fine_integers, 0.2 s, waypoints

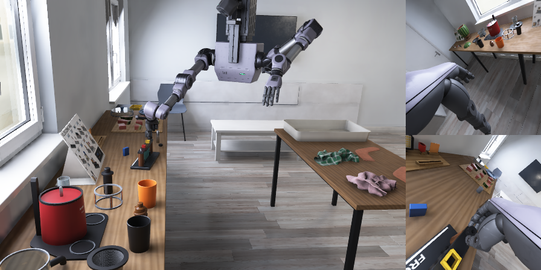R 554 -354 122, -4 2 -100, -82 -57 2, 18, tips 14 29 124, 22 61 125, 5 62 125, -12 43 56, -28 40 51. L 517 347 406, 0 0 -100, -100 0 0, 96, tips 15 12 123, 26 -105 124, 5 -106 125, -16 -106 122, -40 -102 103. Base. Camera 2310 772 743, -88 -39 -28, -41 91 3
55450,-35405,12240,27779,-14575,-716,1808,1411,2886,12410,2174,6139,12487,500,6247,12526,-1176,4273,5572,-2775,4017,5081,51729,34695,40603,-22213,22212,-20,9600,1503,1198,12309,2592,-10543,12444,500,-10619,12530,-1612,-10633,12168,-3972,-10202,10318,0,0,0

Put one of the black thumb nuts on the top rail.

55275,-35453,12160,27760,-14620,-742,317,1803,4578,11910,2130,5406,12254,500,5241,12109,-1157,4196,5644,-2734,3945,5129,51703,34697,40616,-22212,22217,-6,9600,1500,1196,12309,2592,-10542,12444,500,-10618,12530,-1612,-10633,12168,-3972,-10202,10319,14,5,-2
